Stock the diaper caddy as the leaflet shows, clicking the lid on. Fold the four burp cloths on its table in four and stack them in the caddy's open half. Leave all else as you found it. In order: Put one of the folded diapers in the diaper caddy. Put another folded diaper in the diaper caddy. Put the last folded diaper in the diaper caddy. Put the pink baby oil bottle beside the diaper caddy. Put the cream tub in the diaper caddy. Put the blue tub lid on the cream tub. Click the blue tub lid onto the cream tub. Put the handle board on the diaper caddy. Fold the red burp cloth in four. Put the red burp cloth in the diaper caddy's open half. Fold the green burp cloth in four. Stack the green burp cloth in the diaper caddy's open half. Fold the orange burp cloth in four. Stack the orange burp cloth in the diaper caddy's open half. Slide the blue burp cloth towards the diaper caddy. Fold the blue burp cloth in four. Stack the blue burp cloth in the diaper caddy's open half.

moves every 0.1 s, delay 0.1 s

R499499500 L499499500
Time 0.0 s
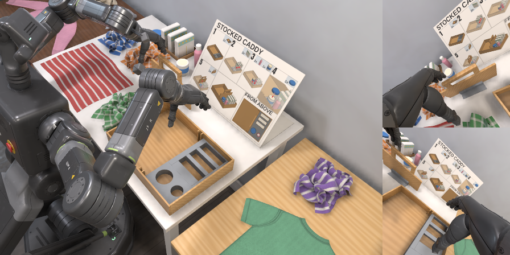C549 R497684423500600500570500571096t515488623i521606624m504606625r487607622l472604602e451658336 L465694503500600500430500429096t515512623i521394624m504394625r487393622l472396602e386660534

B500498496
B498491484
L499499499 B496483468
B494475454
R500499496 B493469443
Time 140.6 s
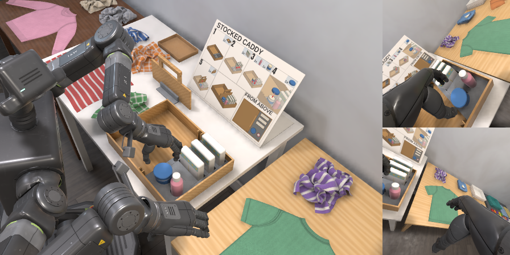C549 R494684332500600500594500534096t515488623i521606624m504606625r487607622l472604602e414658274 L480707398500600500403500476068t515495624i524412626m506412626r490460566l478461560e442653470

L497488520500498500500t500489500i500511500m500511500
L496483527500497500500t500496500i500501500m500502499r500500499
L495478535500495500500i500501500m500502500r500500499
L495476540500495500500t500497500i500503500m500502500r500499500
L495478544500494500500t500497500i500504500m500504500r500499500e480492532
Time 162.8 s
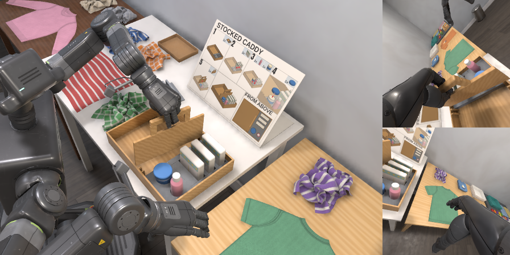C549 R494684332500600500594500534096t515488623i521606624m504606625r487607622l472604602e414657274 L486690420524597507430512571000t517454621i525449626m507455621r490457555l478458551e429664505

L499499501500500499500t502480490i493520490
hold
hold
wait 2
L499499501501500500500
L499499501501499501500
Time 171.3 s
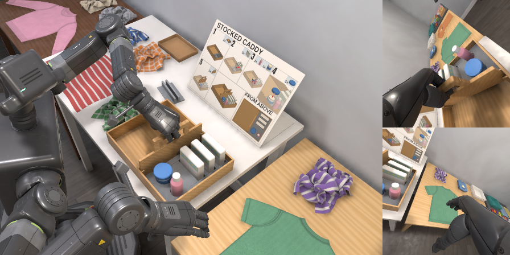C549 R494684332500600500594500534096t515488623i521606624m504606625r487607622l472604602e414658274 L486709420525594523424504565000t515453621i524451625m505456621r490457555l478458551e433666501

L498501500
L499500501
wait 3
Lt502489496i496511496m500502499
Lt500499500i500501500m500501500
Lt500501500i500500499m500499500
Lt500501500i501497501m500498500
Lt500502500i500498500m500497500
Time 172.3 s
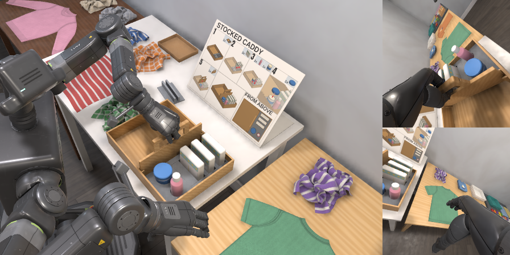C549 R494684332500600500594500534096t515488623i521606624m504606625r487607622l472604602e414658274 L486709420525594524424504565000t516455622i525448626m505456621r490457555l478458551e434666501

Lt499502500i499498499m500496501
Lt498513502i500488500m500485503r500502504l500501503
Lt498525502i499484499m501474504
Lt498529502m501473503r500502507l501502506
Lt500524501i499482499m501478502r500501506
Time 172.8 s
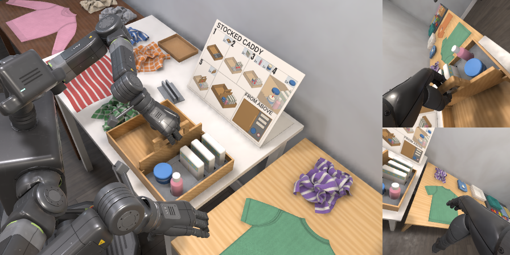C549 R494684332500600500594500534096t515488623i521606624m504606625r487607622l472604602e414658274 L486709420525594523424504565012t515466623i525437626m505441623r490459558l478459553e434666501

L499500501t500513501i499485500m500487501r500501506l500500503
Lt500505501m500493501r500500504l500500502
Li500496500r500500505l500500502
Lt500499500
hold
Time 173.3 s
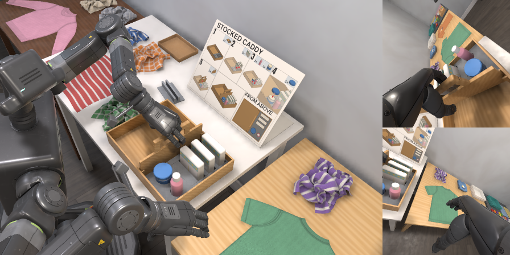C549 R494684332500600500594500534096t515488623i521606624m504606625r487607622l472604602e414658274 L486709420526594523424505565055t515488625i524418625m506419625r490460567l478461559e434666501

Lr499499502
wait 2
L499501501500500500500
L499500501r500499501
hold
L500499501
L500498501r501500500
L499497500
L499497500
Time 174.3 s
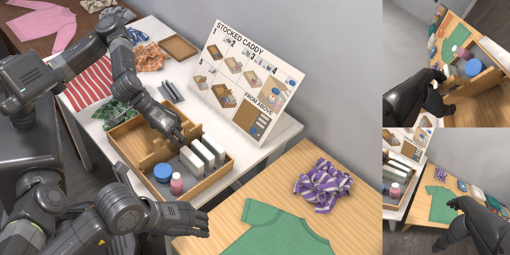C549 R494684332500600500594500534096t515488623i521606624m504606625r487607622l472604602e414658274 L486708420526594524424505565055t515488624i524418625m506419625r490459567l478461559e434666501

Lr500500499
L499498501
hold
hold
hold
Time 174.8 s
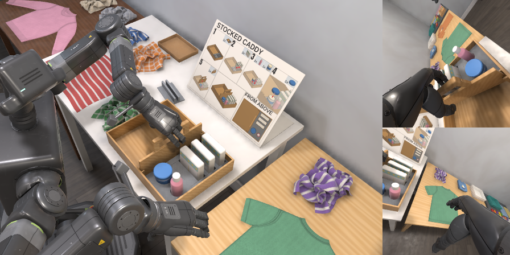C549 R494684332500600500594500534096t515488623i521606624m504606625r487607622l472604602e414658274 L486708420526594524424505565055t515488624i524418625m506419625r490459567l478461559e433665501

hold
hold
hold
hold
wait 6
L499496501
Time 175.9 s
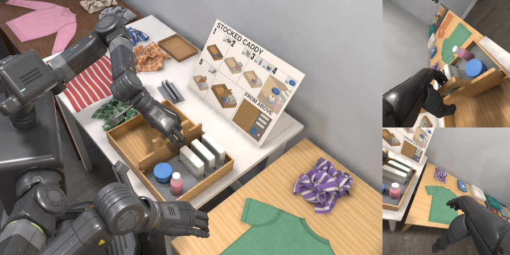C549 R494684332500600500594500534096t515488623i521606624m504606625r487607622l472604602e414658274 L486708420526594524424505565055t515488624i524418625m506419625r490459567l478461559e433665501

L499493501
L499488501
L499484501e497490497
L499479500e496487498
L499476500
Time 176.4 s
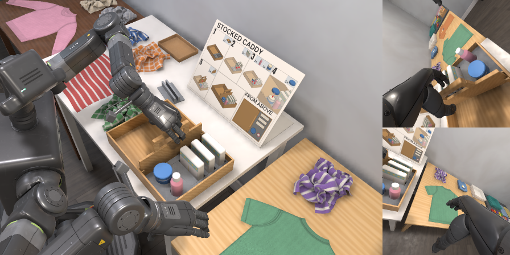C549 R494684332500600500594500534096t515488623i521606624m504606625r487607622l472604602e414658274 L486704420526594524424505565055t515488624i524418625m506419625r490459567l478461559e433663500

L499474501
L499476501
L499477501
L499481501
L499486501
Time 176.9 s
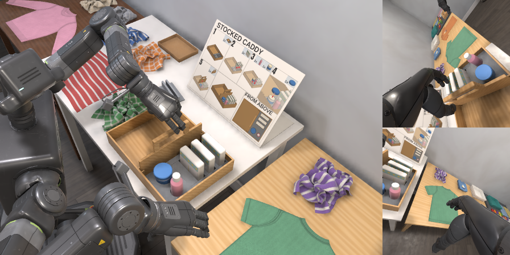C549 R494684332500600500594500534096t515488623i521606624m504606625r487607622l472604602e414657274 L486691420526594523424505565055t515488624i524418625m506419625r490459567l478461559e431658499

L499491501
L499495501
hold
hold
hold
B496504503
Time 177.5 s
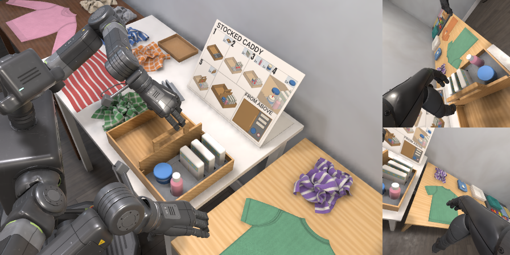C549 R494684332500600500594500534096t515488623i521606624m504606625r487607622l472604602e414657274 L486688420526594523424505565055t515488624i524418625m506419625r490459567l478461559e430656499

B489512510
B481520517
B473527523
B467533528
B462538533
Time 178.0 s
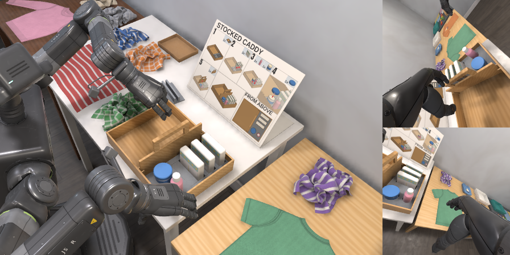C549 R485684345500600500592500539096t515488623i521606624m504606625r487607622l472604602e410657281 L472688432524594525420505560055t515488624i524418625m506419625r490459567l478461559e415656506

B458542536
B454545539
B454545539
B454545539
B455544539
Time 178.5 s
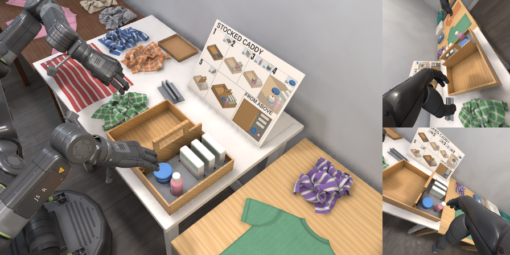C549 R460683374500600500586500552096t515488623i521606624m504606625r487607622l472604602e395657300 L434688459521594528412505548055t515488624i524418625m506419625r490459567l478461559e370656523

B459540536
B464536531
B470531526
B476524521
B483517515
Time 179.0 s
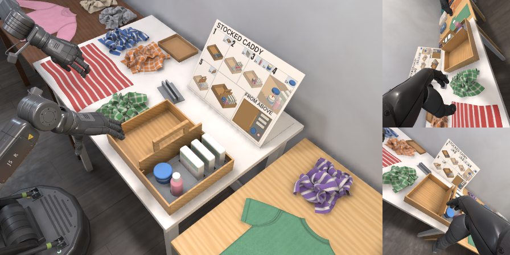C549 R436683396500600500579500562096t515488623i521606624m504606625r487607622l472604602e380657315 L400688477517594530407505537055t515488624i524418625m506419625r490459567l478461559e326656533

B491509508
hold
hold
hold
hold
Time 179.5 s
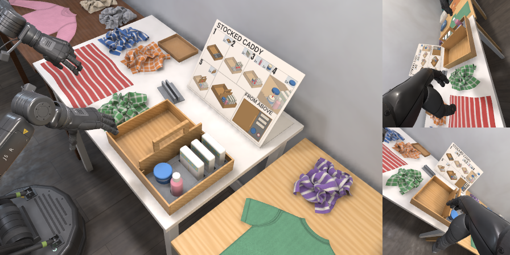C549 R432684399500600500577500563096t515488623i521606624m504606625r487607622l472604602e376657318 L395688479516594531406504535055t515488624i524418625m506419625r490459567l478461559e316656535

hold
hold
L499499500
hold
hold
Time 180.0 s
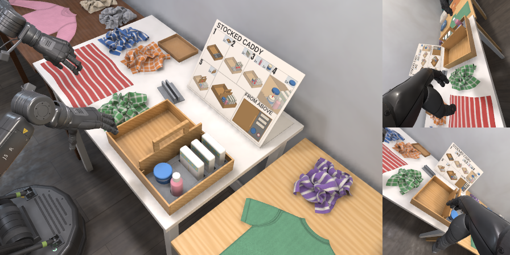C549 R432684399500600500577500563096t515488623i521606624m504606625r487607622l472604602e376657318 L394688479516594531406505535055t515488624i524418625m506419625r490459567l478461559e316656535

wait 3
Ri501500500r500492501l500499501
Ri502500500m501500500r500462496l502480507
Rm502500500r502437471l505448498
Ri502500500m502500500r502446450l507437471
Rr502473451l505458452
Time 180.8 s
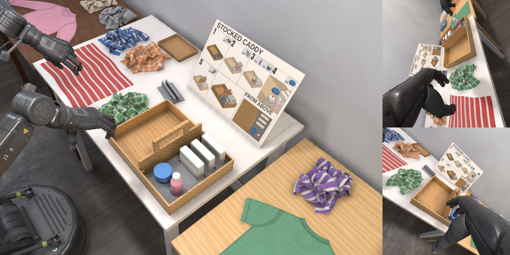C549 R432684399500600500577500563096t515488623i523605624m505606625r487567616l474581609e376657318 L394688479516594531406505535055t515488624i524418625m506419625r490459567l478461559e316656535

Rr501495472
Rl500500482
hold
Rr500500499l501500498 L498500502500499500500t500495500i500505500m500505500
L497501506499498500500t501492500i500504500m500504500r500500499
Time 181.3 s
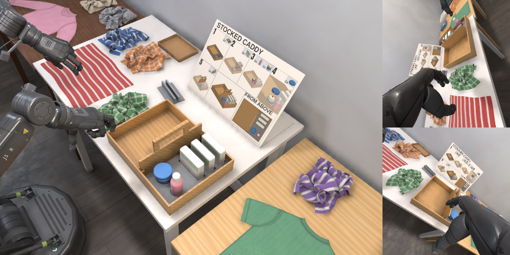C549 R432684399500600500577500563096t515488623i524605624m506606625r490540567l478538561e376657318 L394688479516594531406505535055t515488624i524418625m506419625r490459567l478461559e316656535

L494502512498495500500t500498500i500502500m500502500
Rl500501499 L491504519497492500500t500497500i500502500m500502500
L489506525496489500500t500501500m500501500
L487507530495487500500
L486508534495486499500
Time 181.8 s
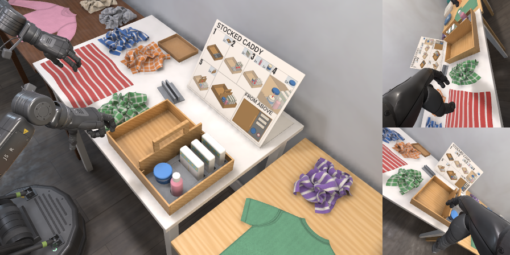C549 R432684399500600500577500563096t515488623i524605624m506606625r490540566l479539560e376657318 L392690485514595529404505527045t515483625i524422625m506423625r490459566l478461559e311658539

L485508536495485499500
L485508535495486500500e477507512
L485508534495486500500e476506511
L485508535495485500500e476508511
L485509536495485500500e477510510
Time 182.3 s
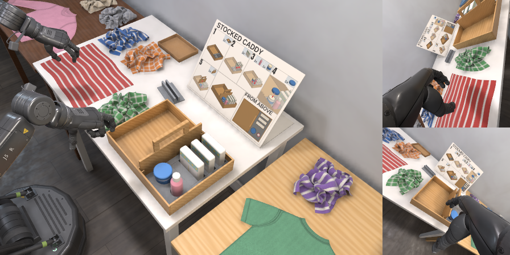C549 R432684399500600500577500563096t515488623i524605624m506606625r490540566l479539559e376657318 L385694502508597523400507502045t515483625i524423625m506423625r490459566l478461559e299663546

L485509536495485500500e477511510
L485509535495485500500e477510508
L485508535495485500500e478509507
L485509535494485500500e478510506
L485508535495485500500e477509505
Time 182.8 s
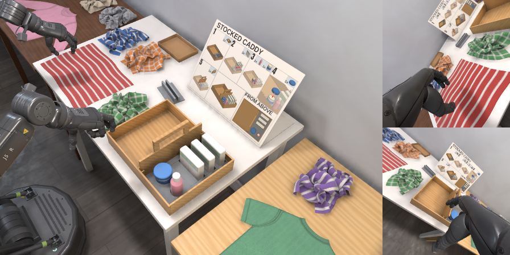C549 R432684399500600500577500564096t515488623i524605624m506606625r490540566l479539559e377658318 L377700521502599514404506472045t515483625i524423625m506423625r490459566l478461559e287668551

L484509535495486500500
L484508536495486500500
L485509536495485500500
L486509536495486500500
L486511537496489500500
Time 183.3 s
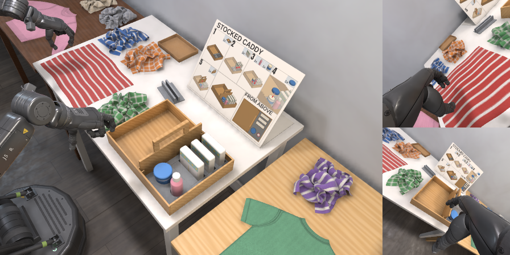C549 R432684399500600500577500563096t515488623i524605624m506606625r490540566l479539559e376657318 L369705539500600505415503448045t515483625i524423625m506423625r490459566l478461559e276673553

L485512537497492500500
L486513537499494500500e481507500
L487513536
L489512532500499499500
L492511525
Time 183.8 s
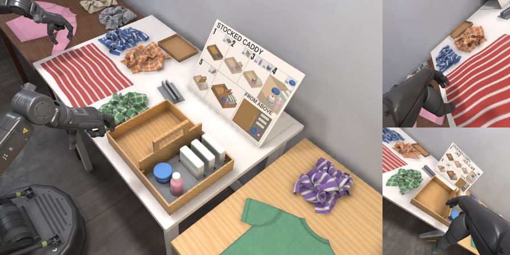C549 R432683399500600500577500563096t515488623i524605624m506606625r490540566l479539559e376657318 L362711557500600500423500437045t515483625i524423625m506423625r490459566l478461559e266678553

L494507518
L496503510
hold
hold
hold
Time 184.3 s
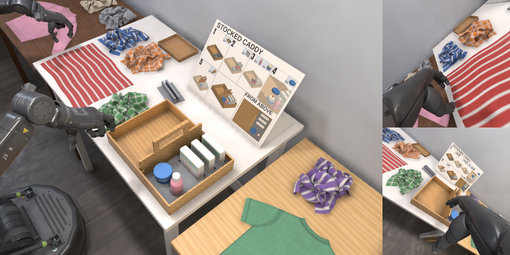C549 R432684400500600500577500563096t515488623i524605624m506606625r490540566l479539559e376657318 L359715566500600500423500437045t515483625i524423625m506423625r490459566l478461559e262681553

hold
L500499500
L501499499
hold
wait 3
R501501500501501501500
